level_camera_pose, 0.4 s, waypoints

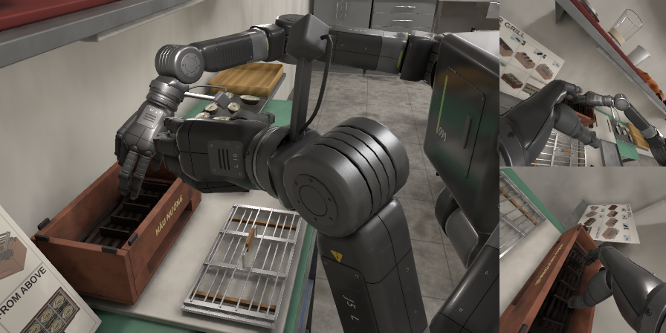R -203 392 665, -29 95 8, -28 0 -96, 81, tips 15 -1 125, 24 95 126, 7 95 125, -10 41 65, -22 40 59. L -39 194 454, -2 23 97, 100 -8 3, 96, tips 15 12 123, 21 -106 124, 4 -106 125, -13 -107 122, -28 -104 102. Base. Camera 1397, -1 49 87, 100 1 0
R449598416471595508472500404081t500500500i500500500m500500500r500500500l500500500 L490549363498523597600492503096t500500500i500500500m500500500r500500500l500500500 B500500500

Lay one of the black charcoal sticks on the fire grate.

R482594431507600494465497407092t500495500i500505500m500505500l501499501 L490549364498523597600492504096
